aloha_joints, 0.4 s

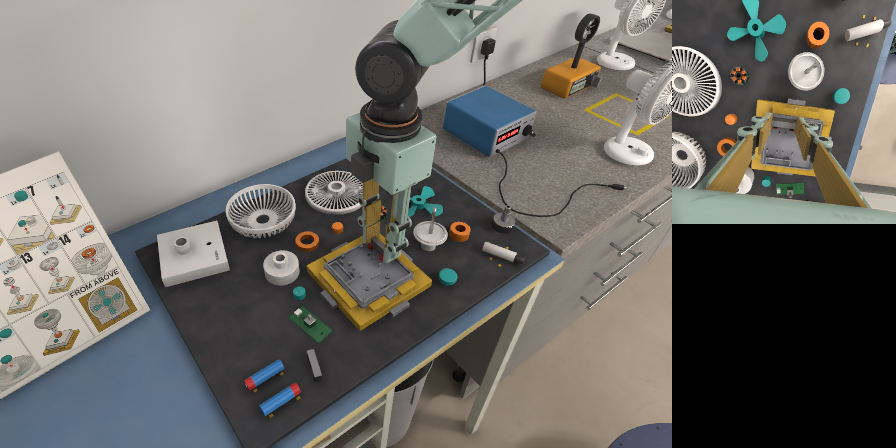R joints 59 41 97 0 42 -60, 447 -690 69, 0 0 -100, -1 100 0, 47. Torso joints 53. Camera 850 -235 689, -40 -60 -69, -82 57 -2
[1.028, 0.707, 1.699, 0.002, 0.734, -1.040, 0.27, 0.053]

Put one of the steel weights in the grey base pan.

[1.031, 0.708, 1.701, 0.014, 0.728, -1.052, 0.35, 0.053]
